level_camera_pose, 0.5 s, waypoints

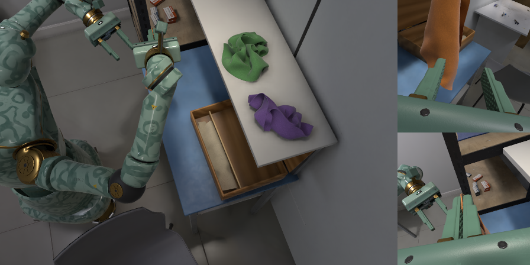R -123 702 589, -20 37 91, 98 1 21, 2. L -244 866 659, 68 31 -67, -70 0 -71, 51. Base. Camera 1144, 0 92 40, 100 0 0
R469675397480537591598501521002 L439716415568531433430500429051 B500500500

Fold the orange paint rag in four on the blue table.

R469675397480537591598501521001
